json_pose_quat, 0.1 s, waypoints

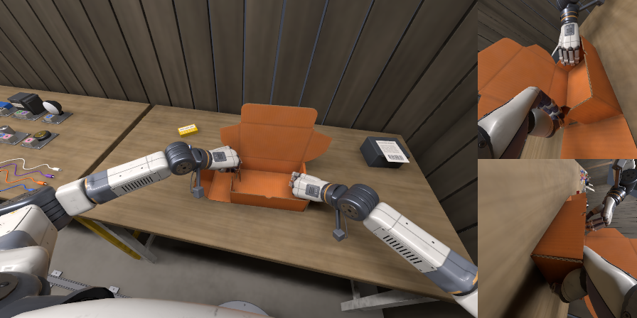R 537 -140 22, 69 -3 -72, 4 100 0, 5, tips 12 32 124, 20 51 125, 5 52 125, -13 54 121, -27 76 109. L 542 106 63, 40 -13 -91, -37 88 -29, 0, tips 15 -41 124, 21 -51 125, 4 -50 125, -13 -51 122, -28 -53 110. Base. Camera 126 14 591, 66 11 -74, 17 -99 0
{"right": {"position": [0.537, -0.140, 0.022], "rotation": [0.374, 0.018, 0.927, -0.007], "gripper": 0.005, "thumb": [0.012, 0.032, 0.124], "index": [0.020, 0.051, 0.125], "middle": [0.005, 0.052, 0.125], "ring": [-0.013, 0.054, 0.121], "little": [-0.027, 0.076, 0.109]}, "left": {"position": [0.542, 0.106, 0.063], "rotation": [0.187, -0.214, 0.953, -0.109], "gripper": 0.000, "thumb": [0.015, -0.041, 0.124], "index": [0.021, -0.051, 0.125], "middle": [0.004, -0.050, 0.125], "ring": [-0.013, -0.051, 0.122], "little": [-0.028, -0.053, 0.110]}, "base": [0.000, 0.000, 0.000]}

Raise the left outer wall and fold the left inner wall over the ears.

{"right": {"position": [0.537, -0.141, 0.012], "rotation": [0.381, 0.016, 0.924, -0.008], "gripper": 0.000, "thumb": [0.013, 0.049, 0.119], "index": [0.020, 0.043, 0.121], "middle": [0.004, 0.050, 0.123], "ring": [-0.012, 0.052, 0.121], "little": [-0.028, 0.076, 0.109]}, "left": {"position": [0.547, 0.088, 0.063], "rotation": [0.158, -0.309, 0.930, -0.120], "thumb": [0.016, -0.044, 0.122], "index": [0.021, -0.048, 0.125], "middle": [0.005, -0.049, 0.125]}}
